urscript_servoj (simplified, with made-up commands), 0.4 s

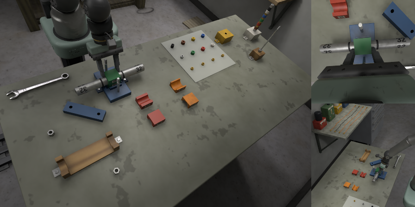R joints -19 1 -16 139 -2 23 4, 409 18 68, 30 0 -95, 1 -100 0, 50. Torso joints 499. Camera 861 -184 631, -37 41 -83, 54 82 17
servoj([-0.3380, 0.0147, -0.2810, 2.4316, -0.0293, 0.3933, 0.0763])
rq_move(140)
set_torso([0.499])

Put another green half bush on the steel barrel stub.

servoj([-0.3388, 0.0148, -0.2805, 2.4373, -0.0356, 0.3808, 0.0822])
rq_move(115)
